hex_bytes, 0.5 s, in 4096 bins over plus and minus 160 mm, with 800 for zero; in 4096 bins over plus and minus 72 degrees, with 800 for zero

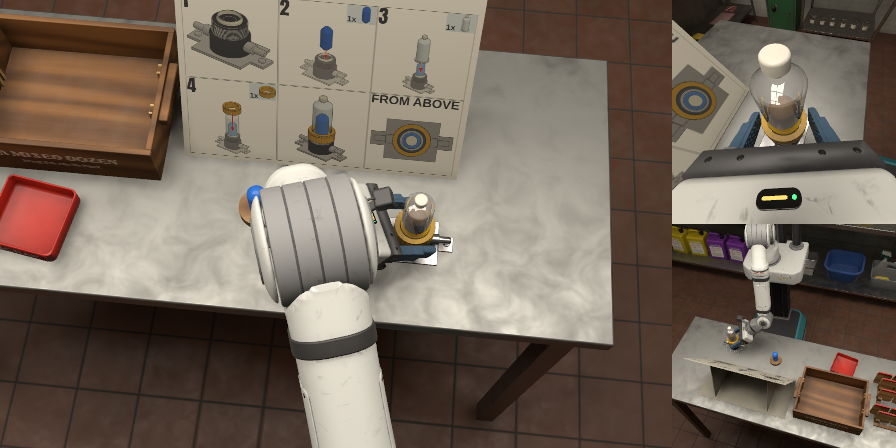R 121 1137 452, 75 62 23, 30 -1 -95, 68. Camera 1192, 0 93 37, 100 0 0

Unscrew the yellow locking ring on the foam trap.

7F280C7F77207F98AB871
